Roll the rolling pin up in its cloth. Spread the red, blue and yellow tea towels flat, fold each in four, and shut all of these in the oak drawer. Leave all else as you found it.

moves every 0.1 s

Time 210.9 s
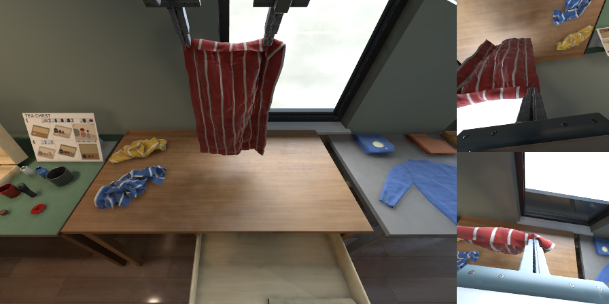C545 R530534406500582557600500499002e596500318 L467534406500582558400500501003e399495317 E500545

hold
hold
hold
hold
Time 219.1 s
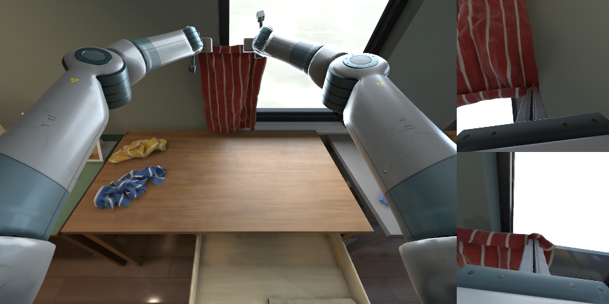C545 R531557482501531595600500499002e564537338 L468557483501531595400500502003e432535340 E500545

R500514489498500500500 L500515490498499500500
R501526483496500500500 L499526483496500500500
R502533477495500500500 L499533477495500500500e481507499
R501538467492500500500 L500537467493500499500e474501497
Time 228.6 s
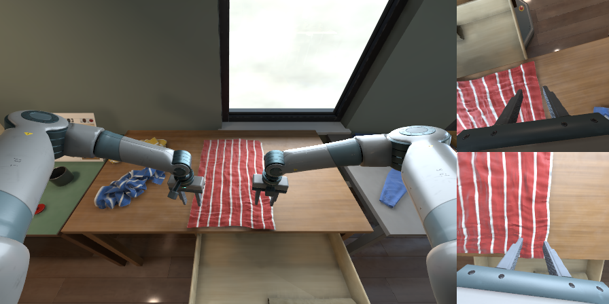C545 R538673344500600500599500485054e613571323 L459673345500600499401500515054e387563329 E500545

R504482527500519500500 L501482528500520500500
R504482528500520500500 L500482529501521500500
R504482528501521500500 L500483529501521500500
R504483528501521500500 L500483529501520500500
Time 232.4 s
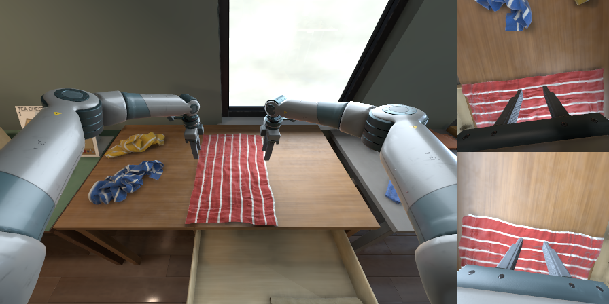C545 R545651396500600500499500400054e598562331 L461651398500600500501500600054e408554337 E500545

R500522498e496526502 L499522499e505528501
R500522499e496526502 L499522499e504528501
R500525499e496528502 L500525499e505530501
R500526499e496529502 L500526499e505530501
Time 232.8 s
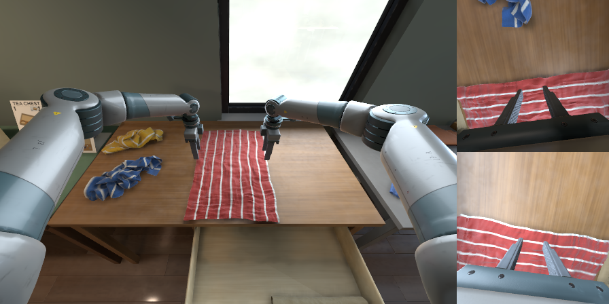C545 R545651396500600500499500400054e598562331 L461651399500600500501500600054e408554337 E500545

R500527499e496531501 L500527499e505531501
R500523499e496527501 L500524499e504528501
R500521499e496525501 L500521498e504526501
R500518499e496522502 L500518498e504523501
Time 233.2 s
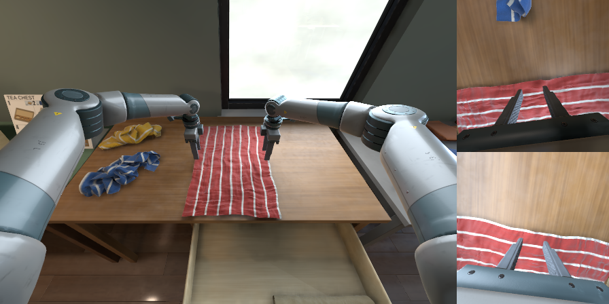C545 R545651396500600500499500400054e598562331 L461651399500600500501500600054e408555337 E500545

R500517499e497522502 L500516498e503523501
R500512499e497518502 L500512499e503519501
hold
hold
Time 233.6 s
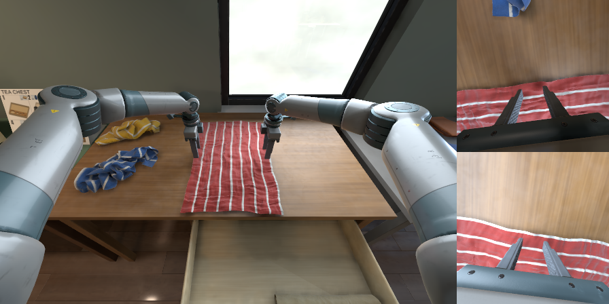C545 R545649396500600500499500400054e598560331 L461649398500600500501500600054e407552337 E500545

hold
hold
hold
hold
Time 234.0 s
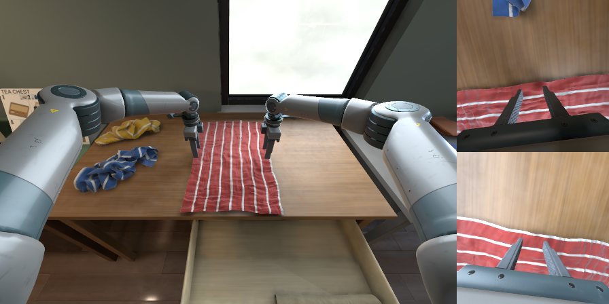C545 R545649396500600500499500400054e598560332 L461649399500600500501500600054e408552337 E500545

R500504498 L500504499
R501508498 L500508499
R503514497500501500500 L500514498
R504517498 L500517498500500501500
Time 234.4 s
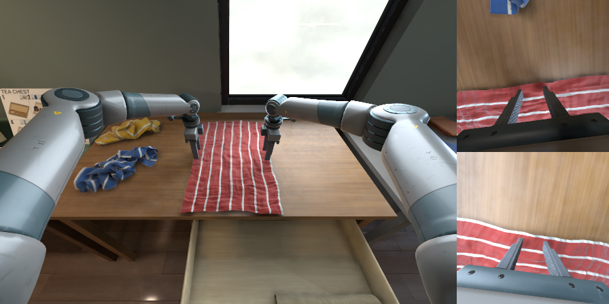C545 R546652396500600500499500400054e598562331 L461652399500600500501500600054e408554338 E500545

R504517498 L500517498
R503514498 L500514499
R501508499 L500508499
hold
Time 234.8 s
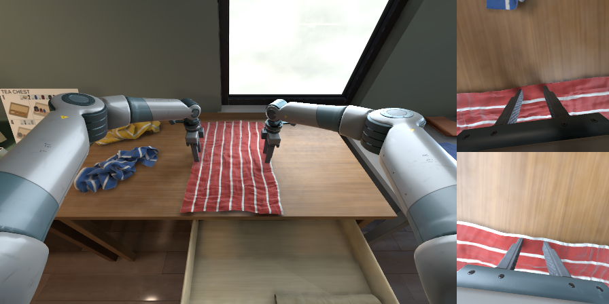C545 R547656396500600500498500400054e598564331 L461656399500600500501500600054e409557338 E500545

hold
hold
R500503498500500500490 L500503498500500500490
R500503498500500500490 L500503498500500500490
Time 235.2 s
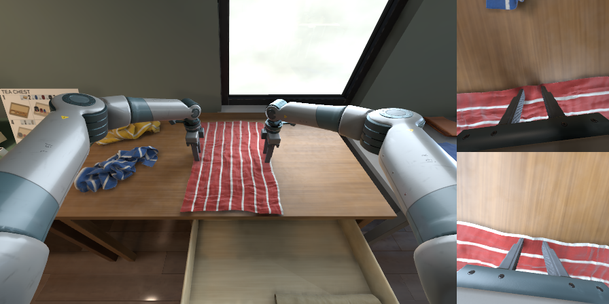C545 R547656396500600500498500400044e598565332 L461656399500600500501500600045e409557338 E500545

R500503499500500500490 L500503498500500500490
R500503499500500500490 L500503499500500500490
R500503499500500500490 L500503499500500500490
R500503499500500500490 L500503499500500500490
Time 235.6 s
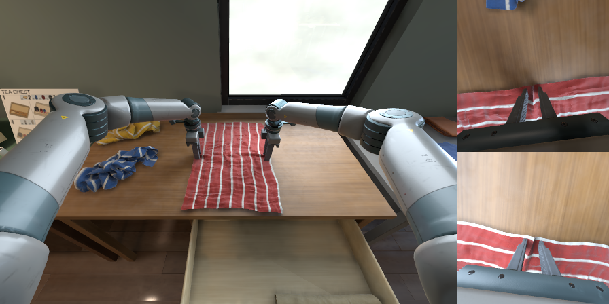C545 R547656396500600500498500400025e598565332 L461656399499600500501500600026e409557338 E500545

R500503499500500500490 L500503498500500500490
R500503499500500500490 L500503498500500500490
R500503498500500500490 L500503498500500500492
R500503498500500500492 L500503498500500500492
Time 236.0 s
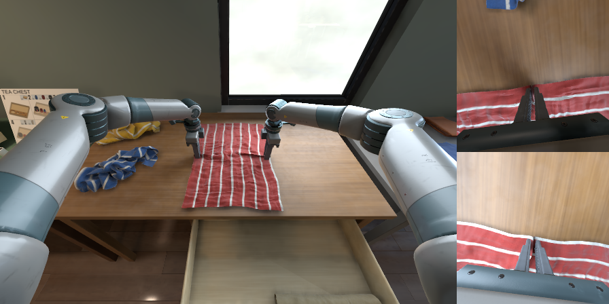C545 R547656396500600500498500400008e598565332 L461656399499600500501500600008e409557338 E500545

R500503498500500500494
hold
R500503498
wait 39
R501494498 L499494499
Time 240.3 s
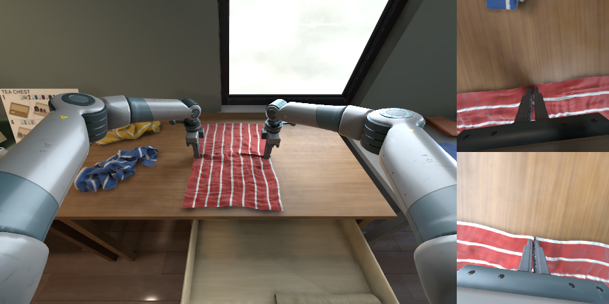C545 R547656396500600501498501400004e598565332 L461656399499600500501500600008e409557338 E500545

R501483498 L499484498500501500500
R501467499500501500500e502493501 L499468499500501500495e496481500
R501453499e503477501 L499453498500502500500e496473498
R502445497500501500500e504470500 L499444497e496469498
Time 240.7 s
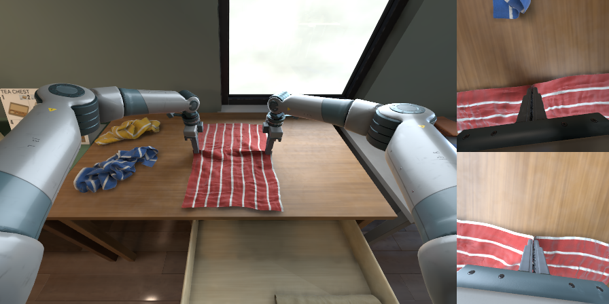C545 R547645395500600500497500400003e600561330 L460645398499600500503500600003e407552337 E500545

R502442498 L499441497e496471498
R501441498 L500441497e497471497
R501440499 L501441498e501470498
R502440498 L502440498e502470497
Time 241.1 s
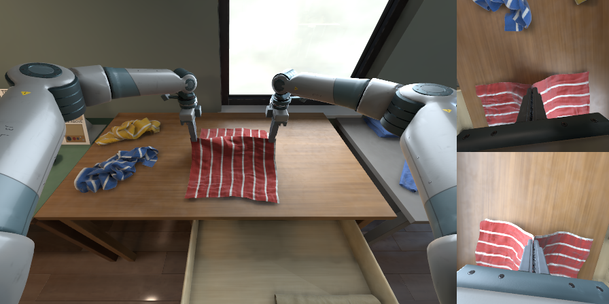C545 R548625395500600500497500400003e602549330 L461625398499600500503500600003e405540336 E500545

R502440497 L503440498e504471497
R503440496500502500500 L503440499500501500500e506472497
R503440495501503500500 L504440500501503500500e506472496
R505441493502504500500 L506441502502504500500e509472496
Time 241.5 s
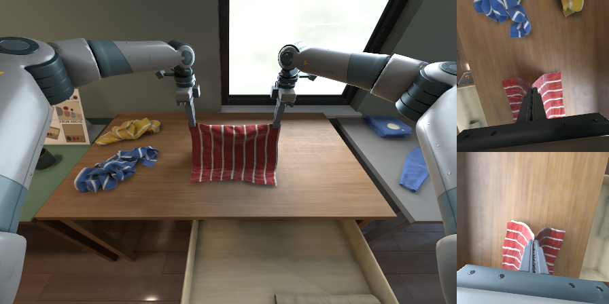C545 R549605394500600501495501400003e604538328 L462605398500600501505499600003e405529334 E500545

R506441491502505500500 L507442503502505500500e512474497
R508444489502506500500 L509444504502505500500e515477498
R508448488502505500500 L510447505502505500500e517479498
R507457488502504500500 L508456505502505500500
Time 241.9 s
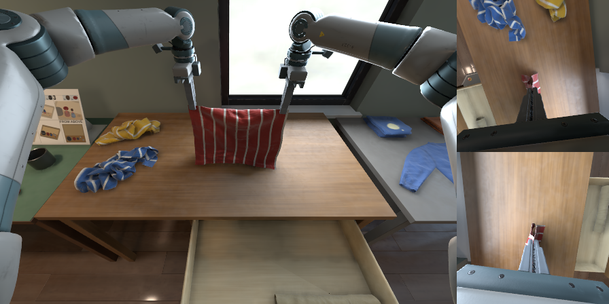C545 R551586391500600504489504401003e607528325 L465586400500600504511497599003e408520333 E500545

R506466490502503499500 L507467504502504500500
R503480493 L504480502
R501490496
hold
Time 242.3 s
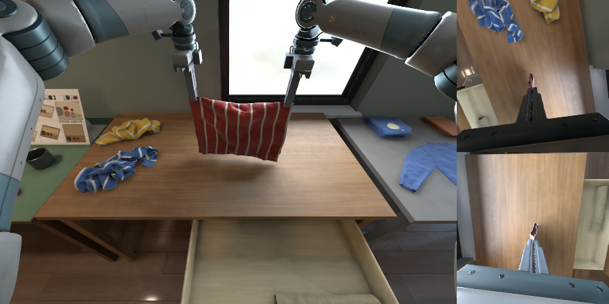C545 R552579389501600505486505401003e609524323 L466579401500600505513495599003e411516332 E500545

hold
R499499499
hold
hold
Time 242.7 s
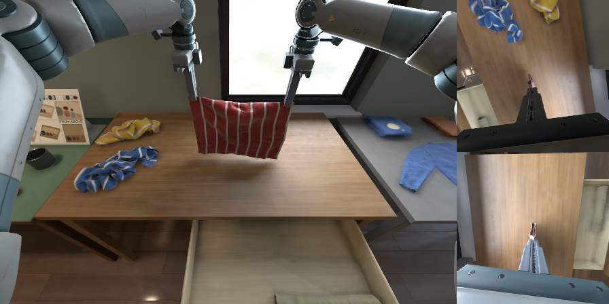C545 R552579389501600505487505401003e608524323 L466579401500600505513495599003e411516332 E500545

hold
hold
R499499498
L499499498
